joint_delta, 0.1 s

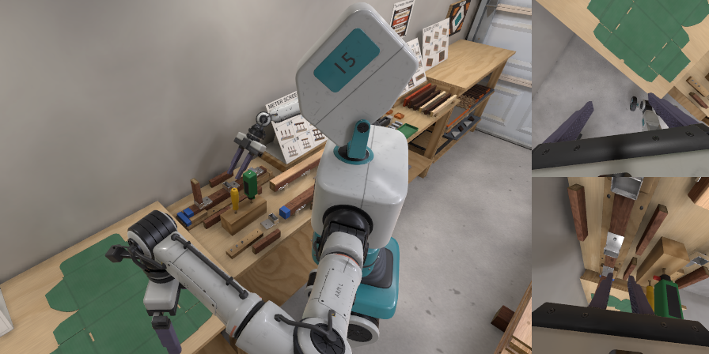R joints 89 66 -106 96 -61 41 -58, 532 -239 150, 31 58 -75, -93 36 -11, 35. L joints 4 110 14 105 114 -101 38, 346 455 358, 0 0 -100, 33 -94 0, 128. Torso joints 356. Base. Camera 63 718 1020, 25 -72 -64, -95 -32 -1

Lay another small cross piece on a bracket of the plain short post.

R430482523436633536473500 L499501500500500500500500 B500500500
